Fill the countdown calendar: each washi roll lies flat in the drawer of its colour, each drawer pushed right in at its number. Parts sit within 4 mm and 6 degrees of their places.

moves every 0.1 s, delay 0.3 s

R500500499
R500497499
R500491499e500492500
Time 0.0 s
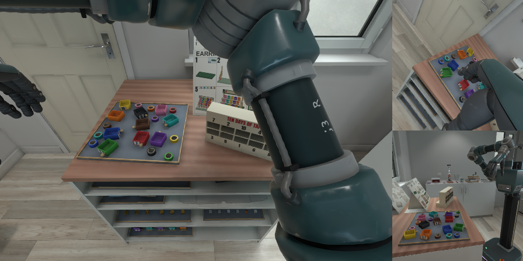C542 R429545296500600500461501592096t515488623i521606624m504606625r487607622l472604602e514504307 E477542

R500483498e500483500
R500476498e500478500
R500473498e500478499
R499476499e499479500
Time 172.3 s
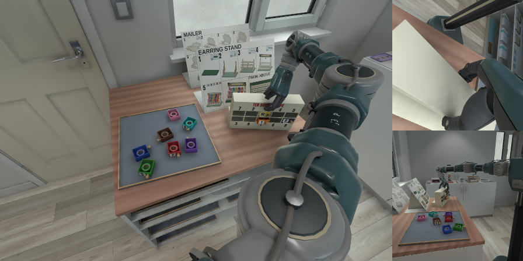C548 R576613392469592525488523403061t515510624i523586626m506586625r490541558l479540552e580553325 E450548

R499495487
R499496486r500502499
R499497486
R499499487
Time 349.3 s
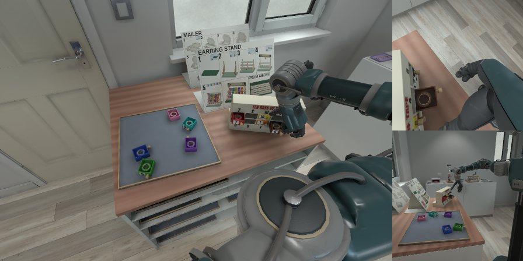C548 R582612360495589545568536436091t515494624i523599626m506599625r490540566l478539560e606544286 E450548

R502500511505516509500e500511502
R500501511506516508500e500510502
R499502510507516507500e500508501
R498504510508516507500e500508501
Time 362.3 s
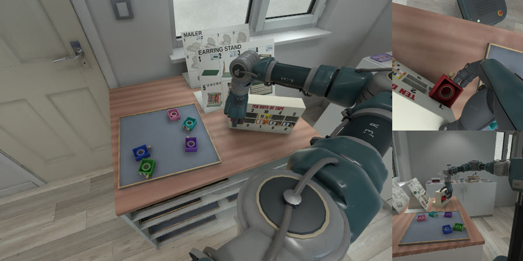C548 R542615378509575565490566425074t515497624i523585626m506585625r490540566l478539559e593549312 E450548

R501504502502500499500t501526499
R501504502502499499500t501527498i500498500m500498500
R501504503503500499500t501528498m500497500
R501505503503500499500t501528497i501496499m500496499
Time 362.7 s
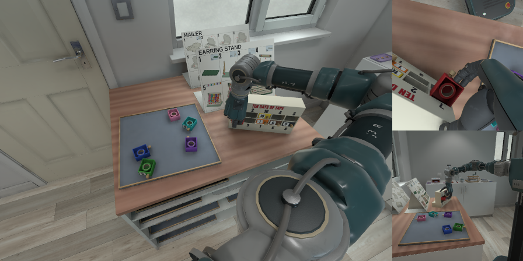C548 R542616379510571570490570430073t515499624i523587626m506587625r490540566l478539559e595548310 E450548

R501505502504500499500t501527497m500496500
R501505502504500499500t500527497i501495500m500495500
R501504503504500499500t500527497
R501504503504500499500
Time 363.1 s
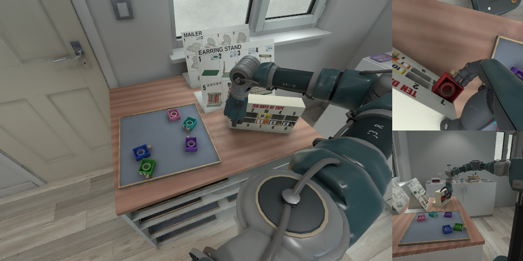C548 R543615381510567574491574434068t516504624i524587625m506587625r490540566l478539559e595548310 E450548

R501504502503500499500t501526497
R500504501t501525497i500497500m500496500
R500504501500500499500
Rm500496500
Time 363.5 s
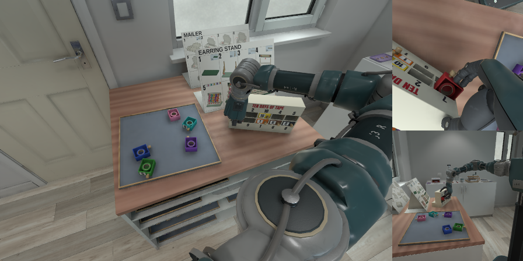C548 R543615382510562578491579439063t515508624i524585625m506586625r490540566l478539559e596548309 E450548

hold
R500503500t501526497i500496500m500494500
R500496500
R500489499499499499500m500494500
R500485498498495498500i500497501
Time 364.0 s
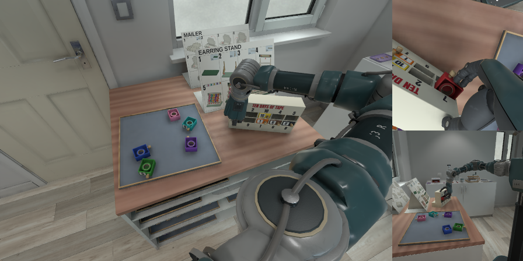C548 R543615382511561578491579440061t515509624i524584625m506586625r490540566l478539559e596548309 E450548

R501486496495492497500t502515498m500494500
R502491495493488496500t501504500i500501500m500499500
R502496494492485495500t499483503i500502500m500504500
R503499494491485494500t499479503i500503500
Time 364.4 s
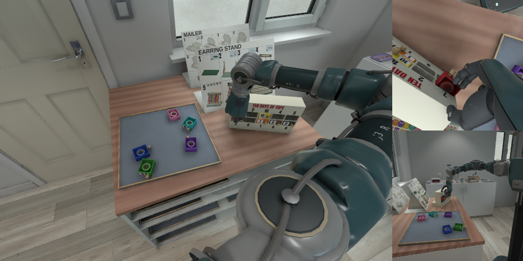C548 R543610381508563577496578437035t515531622i524581626m506580625r490540566l478539559e596547308 E450548

R503499494491485493500t499482501i500502500
R503499494491484493500t500491500e497504505
R503500494492484493500t500496500
R503500494493485492500
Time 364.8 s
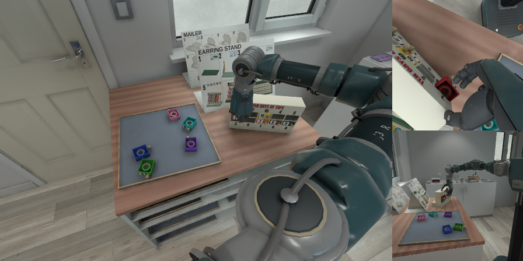C548 R544609379498572569515569429052t515516625i524583626m506583625r490540566l478539559e596547308 E450548

R502500493493485491500t500499500
R501500493493485490500
R502501493494485490500
R502501494495485490500
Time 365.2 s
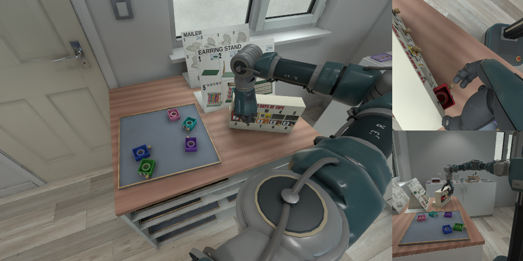C548 R545610377492580560539558428059t515510625i524584626m506583625r490540566l478539559e594547310 E450548

R502501493495485490500
R502501493496486489500
R501502494497486488500
R500503496498485488500
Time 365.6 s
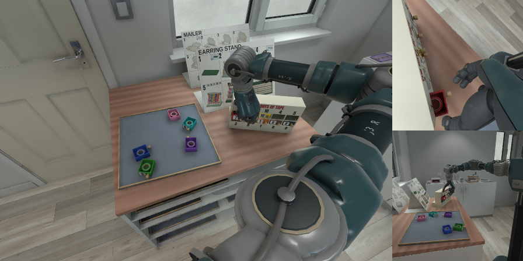C548 R546610374491586550561544435059t515510624i524584626m506583625r490540566l478539559e593547312 E450548

R500503498498485489500
R499503501499485488500
R498503504500485488500
R496503505501486488500
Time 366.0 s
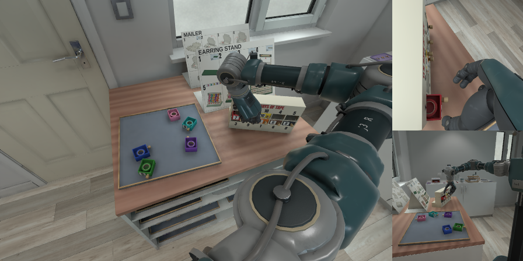C548 R547612372496589545580530448059t515510624i524584626m506583625r490540566l478539559e591547314 E450548

R496502505502486488500
R496501505503486488500
R497501505503486489500
R497501504503489491500
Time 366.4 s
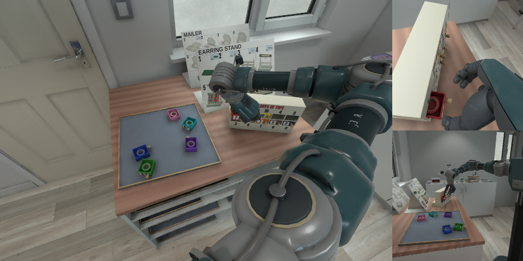C548 R546613374501590544593515467059t515510624i524584626m506583625r490540566l478539559e588547318 E450548

R498501503502492493500
hold
R500500499501498499500
hold
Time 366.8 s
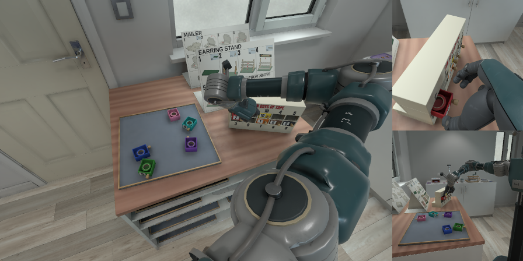C548 R545614376506587548599501485059t515510624i524584626m506583625r490540566l478539559e586548320 E450548

hold
hold
hold
R500502501
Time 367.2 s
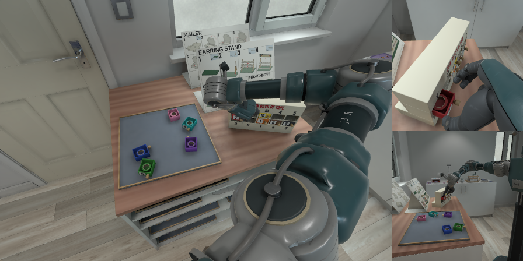C548 R545614377506587549599500488059t515510624i524584626m506583625r490540566l478539559e585548321 E450548

R500505502
R500510504
R501514506
R501515506
R500514504t500503500i500498500m500497500
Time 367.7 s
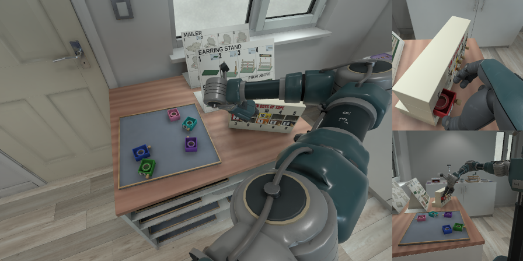C548 R545615378506587549599500488059t515510624i524584626m506583625r490540566l478539559e585549321 E450548

R500510501t500508500i500492500m500492500
R500506500t500511500i500489500m500490500
Rt500505500i500498500m500498500
Rt501512498i499496499m500495499r500500498l500500498
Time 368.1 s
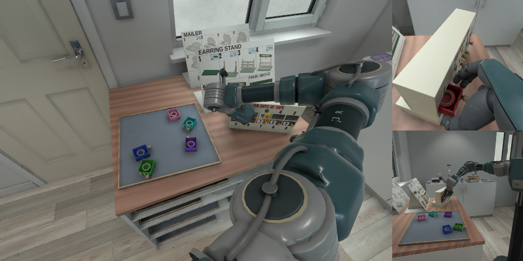C548 R545622380506587549599500488056t515511624i524583626m506582625r490540566l478539559e583550323 E450548

Rt501520496i499492498m500492497r500500497l501500497
Rt501521495i499490498m500490497
R501499497t502521495i499488498m499488497r500500497l501501497
Rr500500497
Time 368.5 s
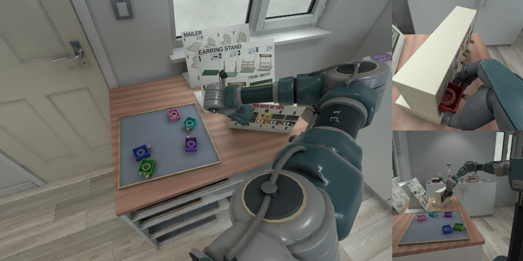C548 R545623380506587549599500488045t515518624i524577625m506577625r490540565l478539558e583551323 E450548

R500499495r500500497l500500498
R499499493m500489497r500500497l500500498
R499499492
R500499491t500522495r500501497l500501498
R500499491
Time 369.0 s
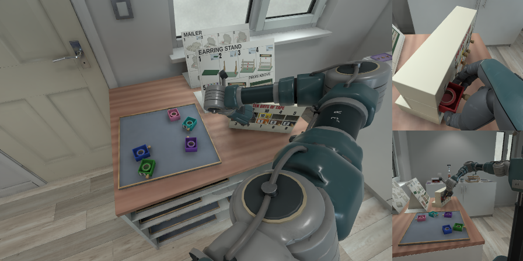C548 R545623380506587549599500488043t515518624i524576625m506576625r490540560l479540555e583550323 E450548

R499499492
R499499492i499490498r499501499l500501499
R499499492
R500499493
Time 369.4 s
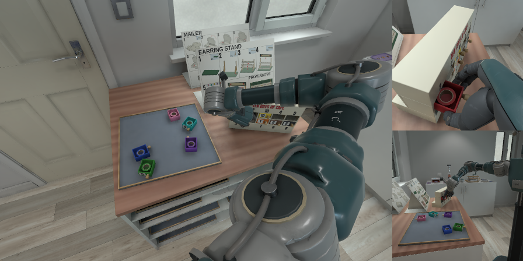C548 R545623378506587550599500488043t516518624i524576625m507576625r491541557l479540552e583550322 E450548

Rr500502499
R500499496
hold
hold
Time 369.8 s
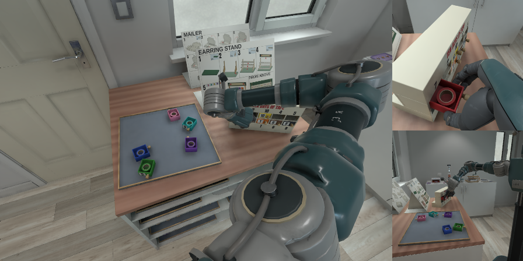C548 R545623376506587550599500488043t515518624i524576625m507576625r490542556l478541551e583550322 E450548

hold
Rt500511499i499495500m500495499
Rt500501500i500500501m500499500
Rt500499500i500501500m500501500
Rt500499500i500502500m500502500
Rt500499500m500502500
Rt500498500i500503500m500503500
Rt500496500m500504500r500498504l500500502
Ri500502500r500499503l500499503
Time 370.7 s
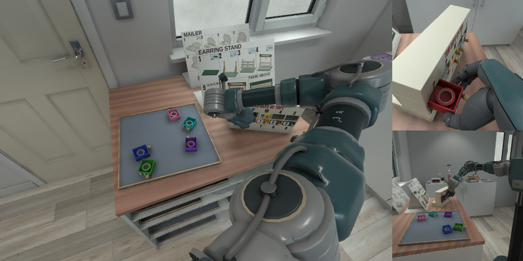C548 R545623375506587549599500488048t515515624i524578626m507578625r490543556l478542551e583550322 E450548

Rt500498500r500498507l501497504
Rm499500500r500499504l501498505
R500496499r500500504l500500503
R500490499r500500502l500500503
